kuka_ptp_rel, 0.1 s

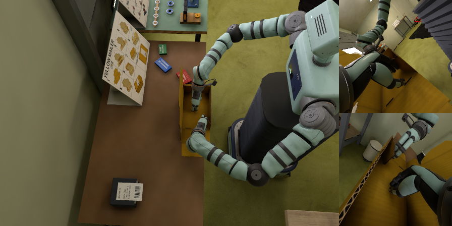R joints 60 29 -59 81 90 -57 -7, 509 21 835, 2 7 -100, 27 96 7, 2, tips 12 33 103, 18 48 105, 4 47 105. L joints 53 50 -55 80 145 -74 -63, 472 126 856, -6 -33 -94, 17 92 -34, 29, tips 13 -18 104, 17 -60 105, 4 -61 105. Torso joints 253. Base. Camera 564 685 2183, 6 -42 -90, -100 -4 -4

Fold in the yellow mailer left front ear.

R: GRIP(9.2)
R: SET_thumb({thumb_x 0.2, thumb_y -1.0, thumb_z 0.5})
L: PTP_REL {A1 0.15, A2 -0.35, A3 -0.19, A4 0.10, A5 0.13, A6 -0.67, A7 -0.03}
L: GRIP(29.8)
